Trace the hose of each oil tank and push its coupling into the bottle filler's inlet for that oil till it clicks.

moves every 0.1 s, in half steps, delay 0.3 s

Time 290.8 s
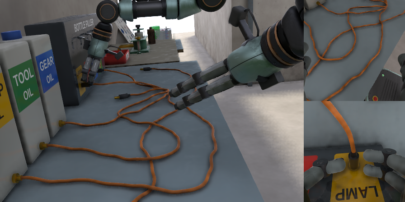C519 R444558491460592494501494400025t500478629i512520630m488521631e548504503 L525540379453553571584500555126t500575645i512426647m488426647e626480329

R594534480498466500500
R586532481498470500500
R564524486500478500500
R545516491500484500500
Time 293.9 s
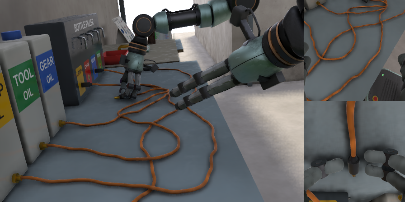C519 R471574483466592480537493407026t500477629i512521629m488521631e569509504 L525540378453552571584500555126t500575645i512426647m488426647e626480329

Rt500502500i500497502m500495500
Rt500502500i500497502m500495500
Rt500503500i500497502m500495500
Rt500503500i500497502m500495500
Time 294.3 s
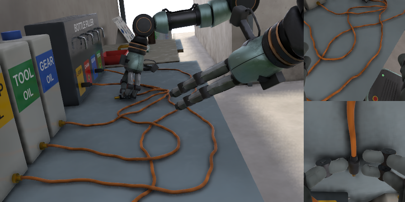C519 R471574483466592480537493407016t500484629i512518629m488515631e569509504 L525540378453552571584500555126t500575645i512426647m488426647e626480329

Rt500498500i500497502m500500499
Ri500496501m500500499
hold
Ri500497502
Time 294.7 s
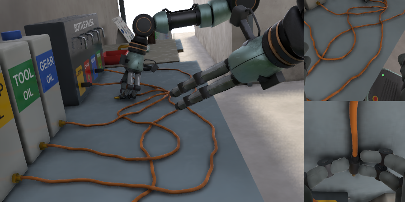C519 R471574483466592480537493407011t500485630i512515629m488512632e569509504 L525540378453552571584500555126t500575645i512426647m488426647e626480329

Ri500497502
Ri500497502
Rt500511494i500495498m500492496
Rt500520487i500488493m500485491
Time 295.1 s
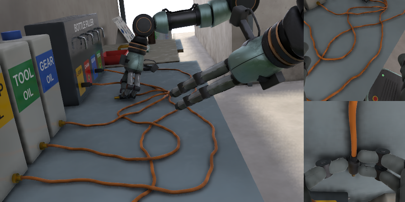C519 R471574483466592480537493407012t500483630i512511629m488512631e569509504 L525540378453552571584500555126t500575645i512426647m488426647e626480329

Rt500526480i500482488m500479486
Rt500525481
Ri500481488
Rt500525481i500480488
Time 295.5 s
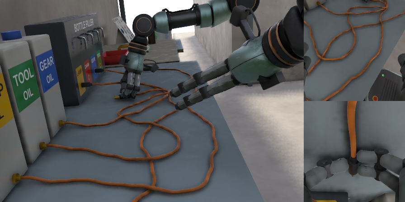C519 R471574483466592480537493407009t500485629i512511629m488512630e569509504 L525540378453552571584500555126t500575645i512426647m488426647e626480329

Rt500525480m500477485
R503502505
R507484506
R513458509
R518426514t500524481
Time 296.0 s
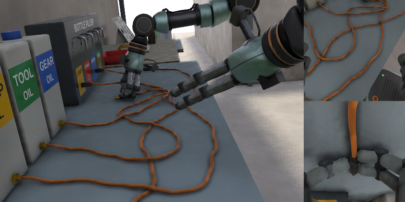C519 R471574483465592480537493407008t500486629i512511630m488512631e569509504 L525539378453552571584500555126t500575645i512426647m488426647e626480329

R519412526t500521484i500483489m500479487
R509432557500506502500t500520486i500484490m500480488
R496462589500512502500t500522483i500482488m500478486
R489486604500514500500
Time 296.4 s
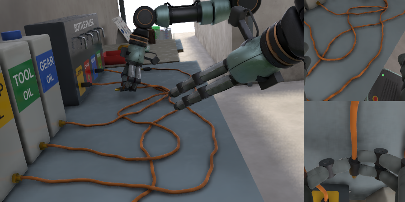C519 R474564485466592480537494407007t500487629i512510630m488512631e573509509 L525540379453553571584500555126t500575645i512426647m488426647e626480329

R484494609500514500500t500519487i500484491m500481489
R484498611500514502500i500485491
R486496609500514502500
R489496606500512502500
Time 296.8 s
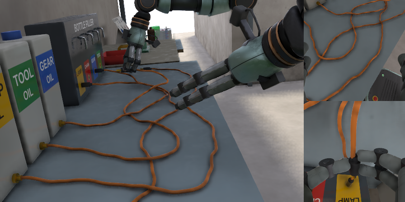C519 R473556503463592483530494405007t500487629i512510630m488512631e572504529 L525539379453553571584500555126t500575645i512426647m488426647e626480329

R488496608500514502500
R486498607500514502500
R486498607500514502500
R486496607502514502500
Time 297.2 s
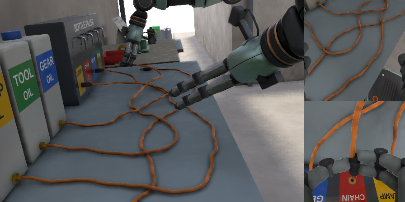C519 R469556527461591486520494402007t500487630i512510631m488512632e570494547 L525539379453553571584500555126t500575645i512426647m488426647e626480329

R484496607502514500500
R476504597500512500500
R466514585500510502500
R454530556502508502500
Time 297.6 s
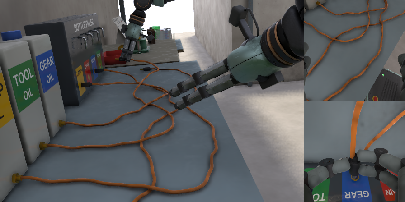C519 R466556550459591490510494401007t500487630i512510631m488512632e567485556 L525539379453553571584500555126t500575645i512426647m488426647e626480329

R446540524t500521484i500482488m500479487
R451530502t500523481i500481486m500477485
R462514498t500525479i500479485m500475483
R482502498
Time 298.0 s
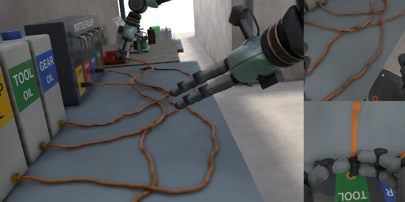C519 R457560565458590493503494400007t500487630i512510631m488512632e555487550 L525539379453553571584500555126t500575645i512426647m488426647e626480329

Rt500523482i500481487m500478486
Rt500520485i500484489m500480488
Rt500519486i500485490m500481489
hold
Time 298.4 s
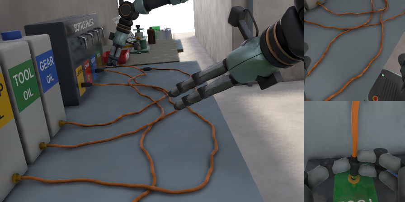C519 R450564565458590493503494400007t500487630i512510631m488512632e548487546 L525540379453553571584500555126t500575645i512426647m488426647e626480329

hold
R500496498
R500496498
hold
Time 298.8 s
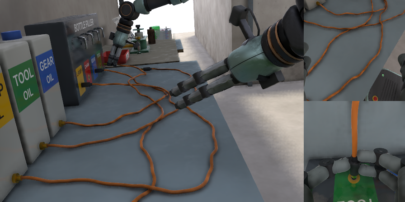C519 R450564565458590494503494400007t500487630i512510631m488512632e548488546 L525539379453553571584500555126t500575645i512426647m488426647e626480329

hold
hold
hold
hold
R502498498
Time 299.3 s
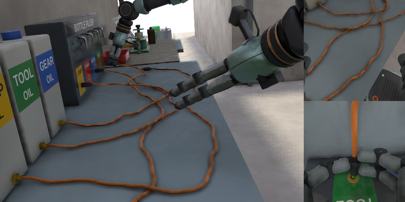C519 R450563565458590494503494400007t500487630i512510631m488512632e548488546 L525539379453553571584500555126t500575645i512426647m488426647e626480329

hold
R502498500501500496500
R500500502500498490500
R498500502498498487500
R498500500498500487500
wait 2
